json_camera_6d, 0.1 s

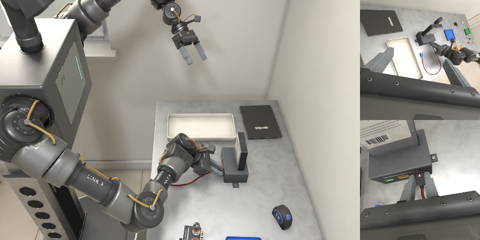R 150 195 1227, 73 49 48, 0 70 -71, 21. L 67 -244 1281, 49 87 0, -53 29 -80, 110. Camera 1039, -1 -72 -70
{"right": {"position": [0.150, 0.195, 1.227], "rotation": [0.687, -0.515, -0.512, -0.002, 0.704, -0.711], "gripper": 0.021}, "left": {"position": [0.067, -0.244, 1.281], "rotation": [0.695, -0.392, -0.603, -0.528, 0.293, -0.797], "gripper": 0.110}}

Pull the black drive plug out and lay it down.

{"right": {"position": [0.137, 0.195, 1.228], "rotation": [0.692, -0.515, -0.506, 0.001, 0.702, -0.712], "gripper": 0.000}, "left": {"position": [0.066, -0.245, 1.280], "rotation": [0.693, -0.392, -0.604, -0.528, 0.294, -0.797], "gripper": 0.110}}
